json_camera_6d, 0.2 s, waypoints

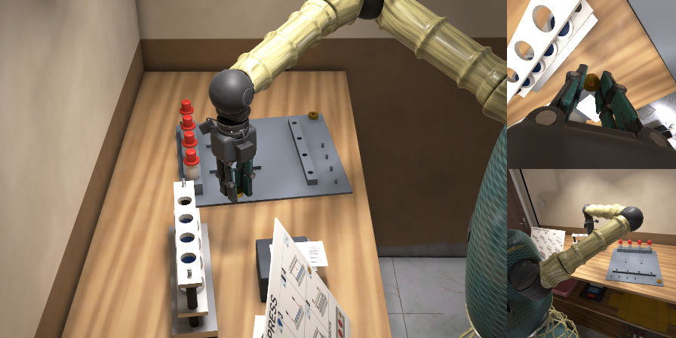R -37 38 1486, 2 81 58, 81 -35 46, 25. Base. Camera 1088, -2 -81 -59
{"arm": {"position": [-0.037, 0.038, 1.486], "rotation": [-0.579, -0.464, 0.670, 0.815, -0.354, 0.459], "gripper": 0.025}, "base": [0.000, 0.000, 0.000]}

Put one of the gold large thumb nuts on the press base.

{"arm": {"position": [-0.051, 0.060, 1.439], "rotation": [-0.754, -0.368, 0.545, 0.657, -0.447, 0.607], "gripper": 0.001}, "base": [0.000, 0.000, 0.000]}
